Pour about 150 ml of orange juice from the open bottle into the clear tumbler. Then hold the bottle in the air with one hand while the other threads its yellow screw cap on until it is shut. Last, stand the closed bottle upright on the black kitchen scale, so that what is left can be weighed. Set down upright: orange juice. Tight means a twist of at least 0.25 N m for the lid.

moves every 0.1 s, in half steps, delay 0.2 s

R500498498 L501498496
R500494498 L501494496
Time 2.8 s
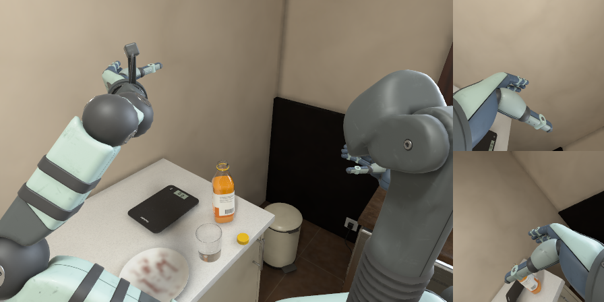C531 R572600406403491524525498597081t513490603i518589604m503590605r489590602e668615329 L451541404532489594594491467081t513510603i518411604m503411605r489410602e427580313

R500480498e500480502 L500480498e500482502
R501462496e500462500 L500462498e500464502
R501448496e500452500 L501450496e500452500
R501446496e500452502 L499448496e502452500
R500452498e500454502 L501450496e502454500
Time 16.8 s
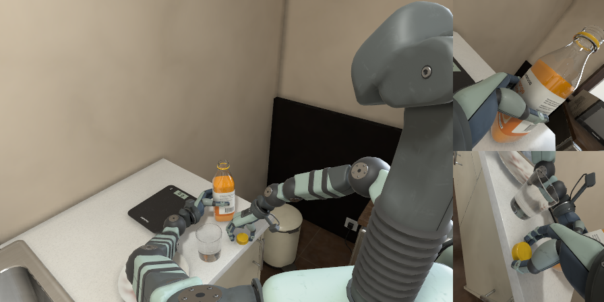C531 R509688425500600500401500511044t513511605i519568605m505568605r492534555e578599385 L494668454598500520520500402061t513498606i518424607m503425605r490424602e454639357

Rt500504500i500495500m500495500 Lt501464497r500508500
Rt499499500i500495500m500498500
Rt500502500i500499500
Rt500508499i500498499m500497499r500500499
Rt501514498i500496499m500495498r500500497
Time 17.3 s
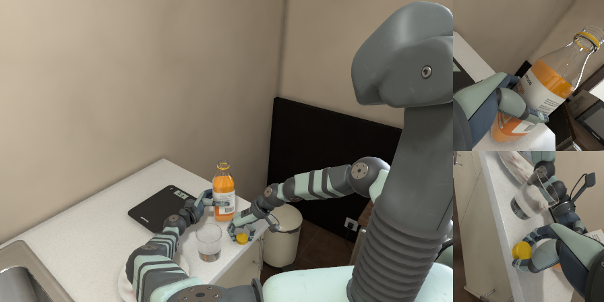C531 R509688425500600500401500511037t513512605i520562606m505563606r492534555e578599385 L494668454598500520520500402061t512498606i518424607m503425605r490424602e454639357

Rt501514498i500494499m500494498
Rt501514497i499493499m500493498
Rr500500498 Lt500465497i499520500
Rr500500498
Rr500500498
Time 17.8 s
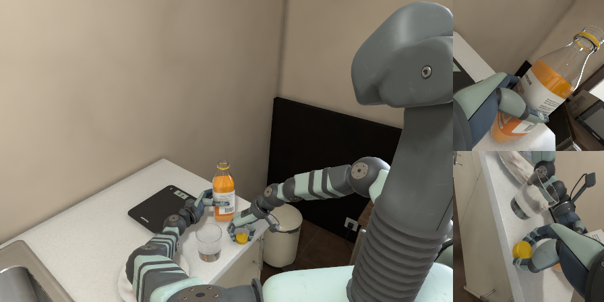C531 R509688425500600500401500511034t513515604i520562605m505562605r492534553e578599385 L494668454598500520520500402061t512498606i517424607m503425605r490424602e454639357

R503494496 L503492496
R503486496r500500498 L503482496
R505472497 L503466496
R505456495 L503446496
R508436489r500501498 L501430494
R511420484 L498422489502498502500
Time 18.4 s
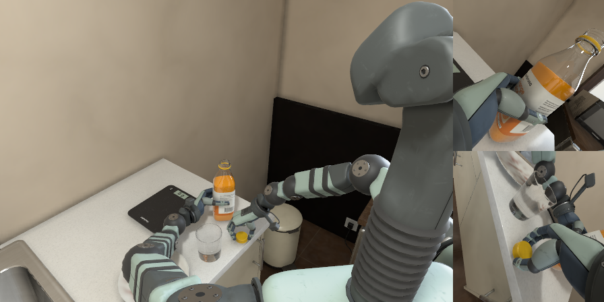C531 R509686425500600500401500511034t513515604i520562605m505562605r492534549e578597385 L494666455598500520520499402061t509498606i516425607m503424605r489424602e451636357

R518408479 L487424483503494505500
R525400474500502500500 L473436473505488507500
R533398474500506502500r500501499 L455452459508482512500t505465498r501509500
R541400475499510504500 L438464448510476514500
R555402480499514504500e568436472 L430472440511472516500
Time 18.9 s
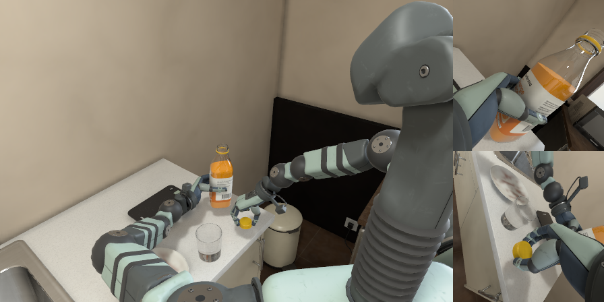C531 R513665422500600500401500512034t513515604i520562605m505562605r492535547e585579383 L491650452597502525525501403061t509498606i516425607m503425605r489424602e438623352

R564406485499520506500 L426478436511470518500
R569410488499524508500 L425478433513470519500
R574412487501526508500 L425480435513470519500
R574410487501526508500 L425480435513470519500
R574410487501526508500 L425480435511470518500t505465498m501511500
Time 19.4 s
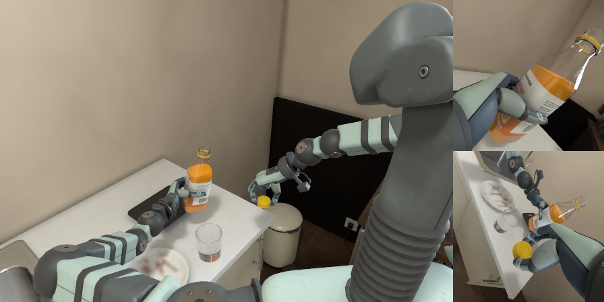C531 R526640418495600500404495526034t513515604i520562605m505562605r492536547e603560374 L471644438586512549547515413061t510498606i516425607m503425605r489424602e423614333

R573412489501526508500 L426482438511470520500
R573412489501526508500 L432482441512470521500
R573412489501526508500 L443492447512474523500r500507501
R573412489499528508500 L457502457510480524500
R569418488499526508500 L477514469509488528500r500508500
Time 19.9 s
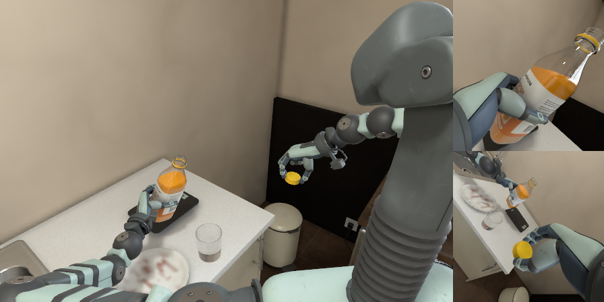C531 R544617415488599503413488548034t513515604i520562605m505562605r492536547e623550357 L450641423566519572565534432061t511499606i516425607m503425606r489424602e417611314

R561426489501522506500e542498449 L499528482508494534500
R548442493501516504500e533504465 L512536492508498536500
R534460494499512504500e525508484 L517540495505500538500r501509500
R521476496e515508497 L515536497505500538500e508524522
R511490496500502500500e506506501 L513534496506500536500
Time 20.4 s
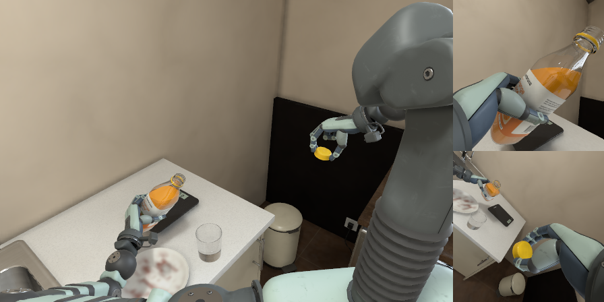C531 R560597413482598507426482565034t513515604i520562605m505562605r492536547e636548342 L445647417551529581560556442061t512499606i516425607m503425606r488425603e417613313

L509526496504500531500
L503520494504500531500
L501516494503500529500m500509499r501507500
L501512496502500525500
L502504498503500517500
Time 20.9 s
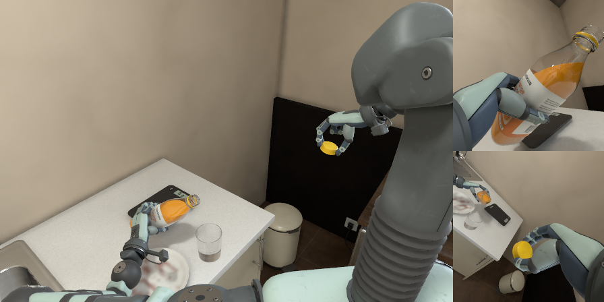C531 R562594413482598507428482567034t513515604i520562605m505562605r492536547e638549341 L446657417540540582540574445061t513499606i516425607m503426606r489425603e418617317

L502502498502500513500t501464497r501508500
L503500496501500508500t502456493i501522497m501512497r501504499
hold
hold
Lt502456491i500522497m500514497r500506500
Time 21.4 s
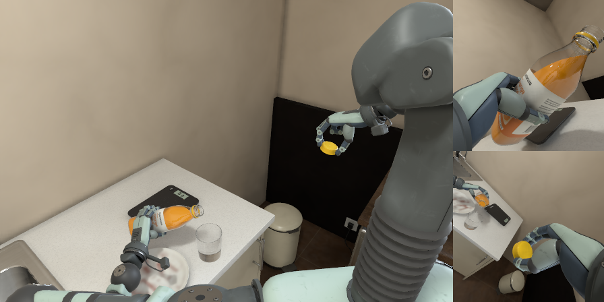C531 R562595413482598507428482567034t513515604i520562605m505562605r492536547e638549341 L446660417534544583528579446061t513499606i517426607m503426606r489425603e419618319

hold
hold
hold
Lt503455491i500523497m501514498
hold
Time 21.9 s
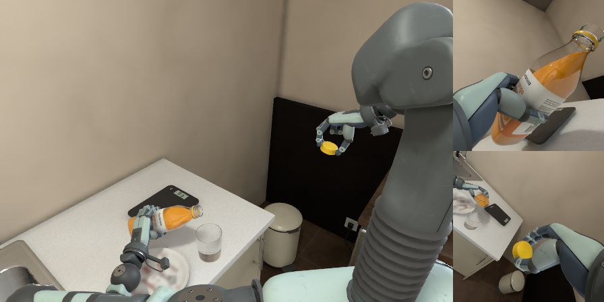C531 R562595413482598507428482567034t513515604i520562605m505562605r492536547e638549341 L446660417534544583528579446060t513498605i517426606m503426605r489425603e419618319

hold
hold
hold
R505498495
L500496498
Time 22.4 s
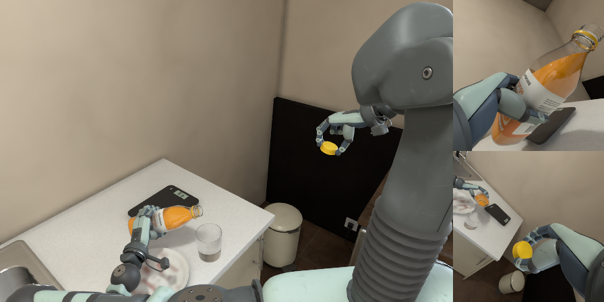C531 R562595413482598507428482567034t513515604i520562605m505562605r492536547e638549341 L446660417534544583528579446060t513498605i517426606m503426605r489425603e419618319

hold
R505500497 L503494496
hold
hold
hold
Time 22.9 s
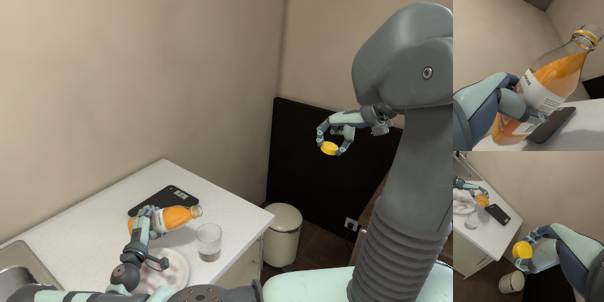C531 R562594413482598507428482567034t513515604i520562605m505562605r492536547e638549341 L446660417534544583528579446060t513498605i517426606m503426605r489425603e419619319

hold
hold
hold
hold
hold
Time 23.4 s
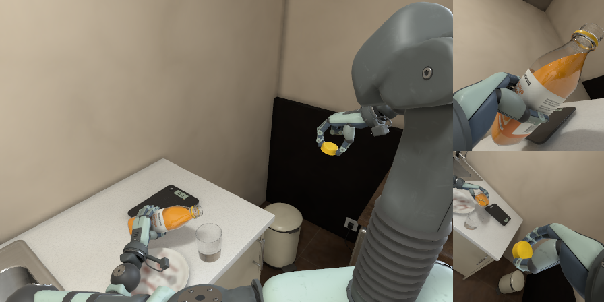C531 R562595413482598507428482567034t513515604i520562605m505562605r492536547e638549341 L446660417534544583528579446060t513498605i517426606m503426605r489425603e419618319

hold
hold
L506510491499494508500
L506524487497490516500
L506526489498492520500
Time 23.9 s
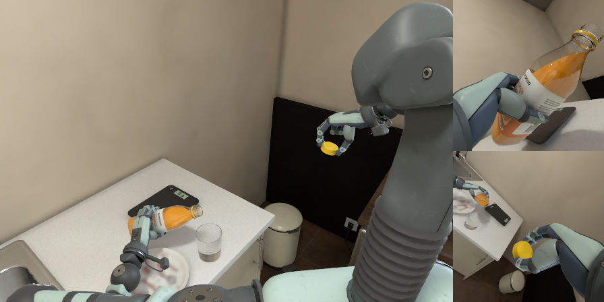C531 R562595413482598507428482567034t513515604i520562605m505562605r492536547e638549341 L446660417534544583528579446060t513498605i517426606m503426605r489425603e419618319

L501514496503496519500
L498508498503500517500
L500504498503500517500
L503494496501500514500
L501486496502500513500
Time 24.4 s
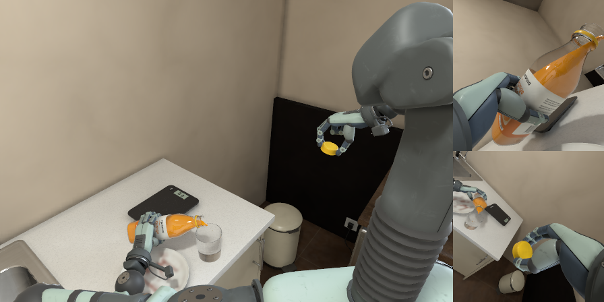C531 R562595413482598507428482567034t513515604i520562605m505562605r492536547e638549341 L445666416522549584519583447060t513499605i517427606m503426605r489425603e420621321

L501482496502500511500
L503484496500500510500
L503486496501500508500
L503490496501500506500
L503492496
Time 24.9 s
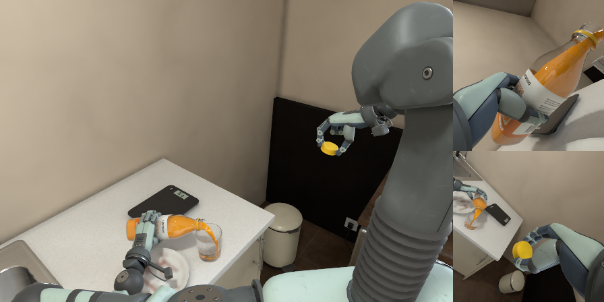C531 R562595413482598507428482567034t513515604i520562605m505562605r492536547e638549341 L445665416517550585510585448060t514499605i517427606m503426605r489425603e420620320

hold
hold
hold
hold
hold
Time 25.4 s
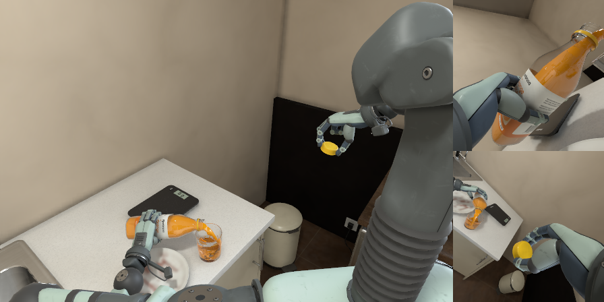C531 R562595413482598507428482567034t513515604i520562605m505562605r492536547e638549341 L445664416516550585507585449060t514499605i517427606m503426605r489425603e419620320

hold
hold
hold
hold
hold
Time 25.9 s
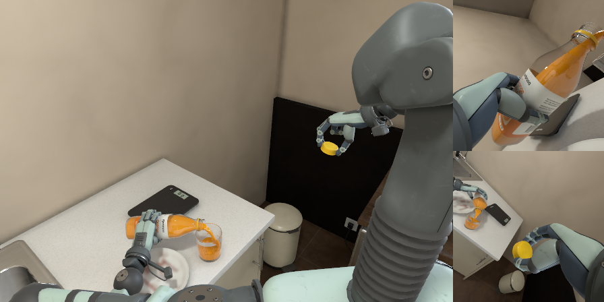C531 R562595413482598507428482567034t513515604i520562605m505562605r492536547e638549341 L445664416516550585507585449060t514498605i517427606m503426605r489425603e419620320

hold
hold
L503492496502500502500
L502492498501500504500
L502492498
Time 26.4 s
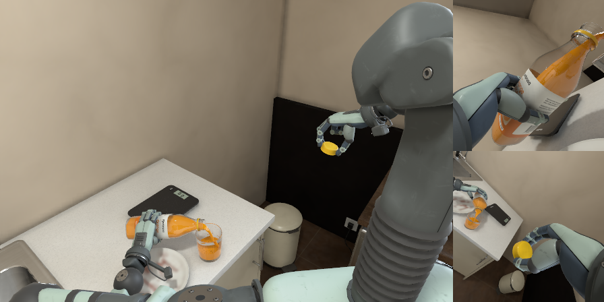C531 R562595413482598507428482567034t513515604i520562605m505562605r492536547e638549341 L445664416516550585507585449060t514498605i517427606m503426605r489425603e419620320

hold
hold
hold
hold
hold
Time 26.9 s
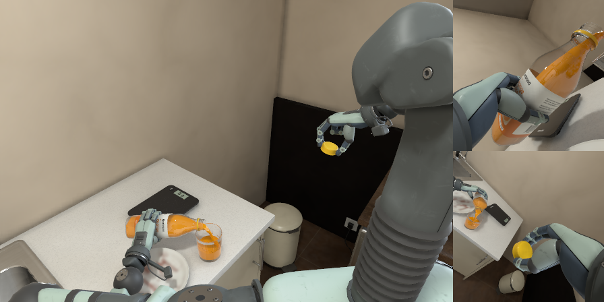C531 R562595413482598507428482567034t513515604i520562605m505562605r492536547e638549341 L445664416515550585506586449060t514498605i517427606m503426605r489425603e419619320

hold
hold
hold
hold
hold
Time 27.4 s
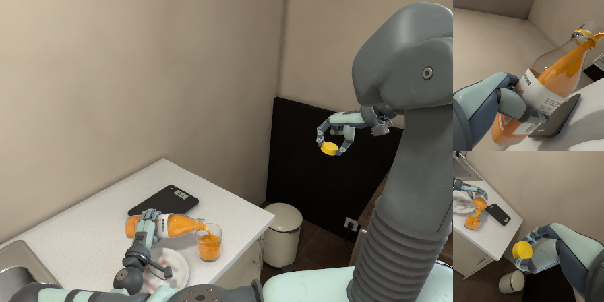C531 R562595413482598507428482567034t513515604i520562605m505562605r492536547e638549341 L445664416515550585506586449060t514498605i517426606m503426605r489425603e419619320

L503506496500500490500
L503514496498500479500
L505506495496500475500
L507490497496500475500
L507480495496500477500
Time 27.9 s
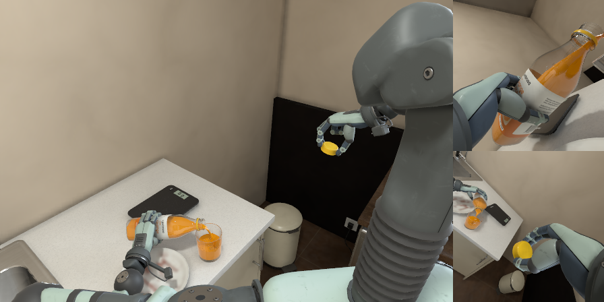C531 R562595413482598507428482567034t513515604i520562605m505562605r492536547e638549341 L445666416518549585512585448060t514498605i517426606m503426605r489425603e420621321

L509478496498500479500
L509480496499498484500
L507484495498500487500
L505488497
hold
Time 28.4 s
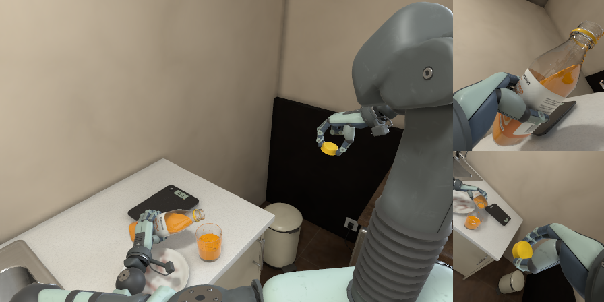C531 R562595413482598507428482567034t513515604i520562605m505562605r492536547e638549341 L447663416528547584529579446060t514498605i517426606m503426605r489426603e419620320

Rt501513498i499492499r500501500
hold
hold
hold
hold
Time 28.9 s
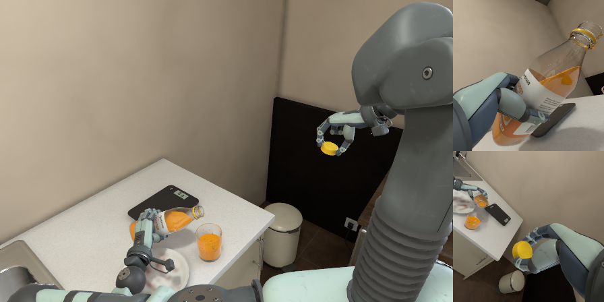C531 R562595413482598507428482567034t513515604i520561606m505562605r492536547e638549341 L447662416530546583531578446060t514498605i517426606m503426605r489426603e419619319

hold
hold
hold
hold
hold
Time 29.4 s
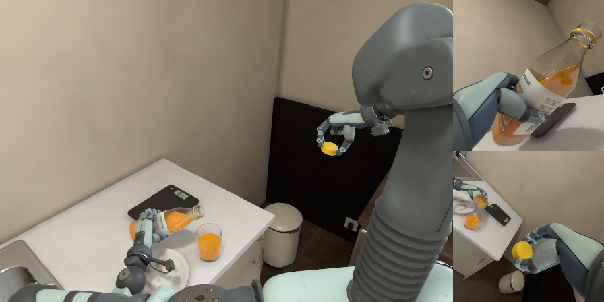C531 R562595413482598507428482567034t513515604i520561606m505562605r492536547e638549341 L447662415530547583531578446060t514498605i517426606m503426605r489426603e419619319

hold
hold
hold
hold
hold
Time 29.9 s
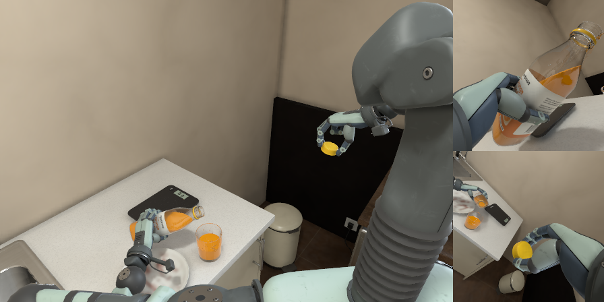C531 R562595413482598507428482567034t513515604i520561606m505562605r492536547e638549341 L447662415530547583531578445060t514498605i517426606m503426605r489426603e419619319

hold
hold
hold
hold
hold
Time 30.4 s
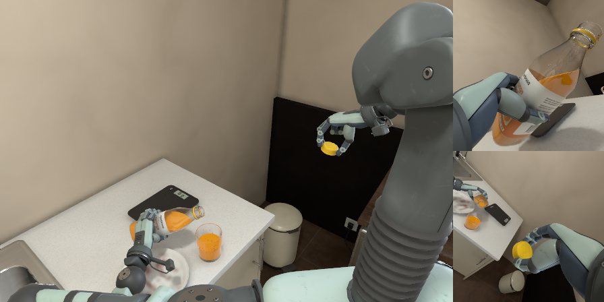C531 R562595413482598507428482567034t513515604i520561606m505562605r492536547e638549341 L447662415530547583531578446060t514498605i517426606m503426605r489426603e419619319

hold
hold
hold
hold
hold
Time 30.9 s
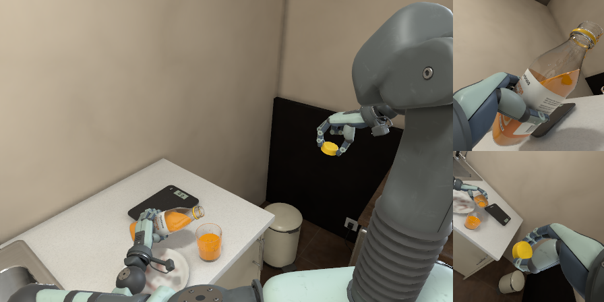C531 R562595413482598507428482567034t513515604i520561606m505562605r492536547e638549341 L447662415530547583531578446060t514498605i517426606m503426605r489426603e419619319

hold
hold
hold
hold
hold
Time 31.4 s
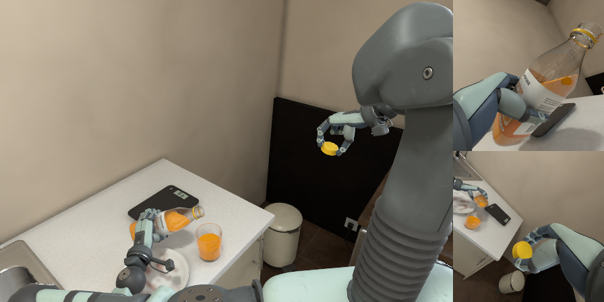C531 R562595413482598507428482567034t513515604i520561606m505562605r492536547e638549341 L447662415530547583531578446060t514498605i517426606m503426605r489426603e419619319

hold
hold
hold
hold
hold
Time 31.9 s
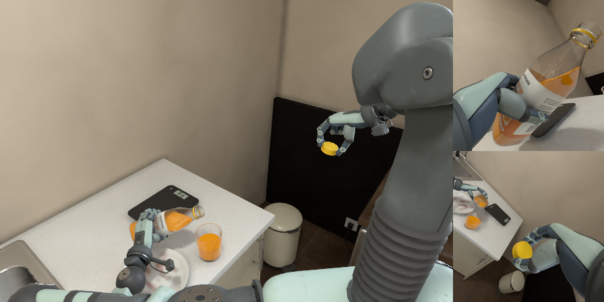C531 R562595413482598507428482567034t513515604i520561606m505562605r492536547e638549341 L447662415530547583531578446060t514498605i517426606m503426605r489426603e419619319

hold
hold
hold
hold
hold
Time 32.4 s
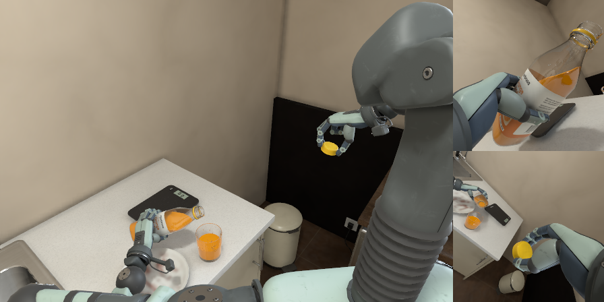C531 R562595413482598507428482567034t513515604i520561606m505562605r492536547e638549341 L447662415530547583531578446060t514498605i517426606m503426605r489426603e419619319

hold
hold
hold
hold
hold
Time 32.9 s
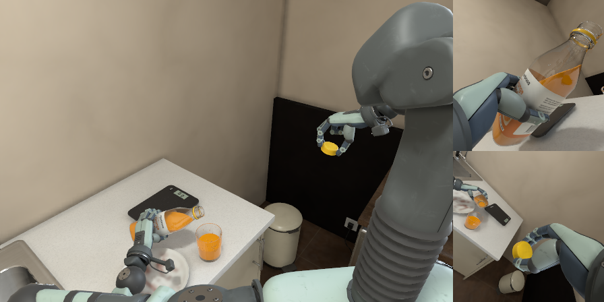C531 R562595413482598507428482567034t513515604i520561606m505562605r492536547e638549341 L447662415530547583531578446060t514498605i517426606m503426605r489426603e419619319

Ri499492498m501494499
hold
hold
hold
hold
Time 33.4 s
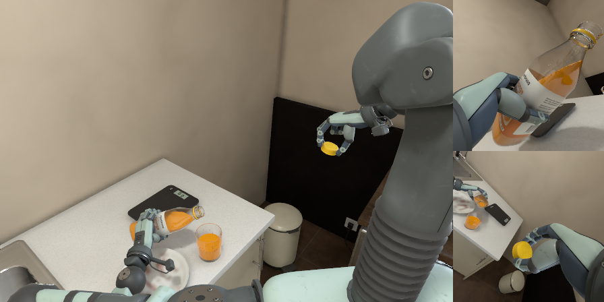C531 R562595413482598507428482567034t513515604i520561605m506562605r492536547e638549341 L447662415530547583531578446060t514498605i517426606m503426605r489426603e419619319

hold
hold
hold
hold
hold
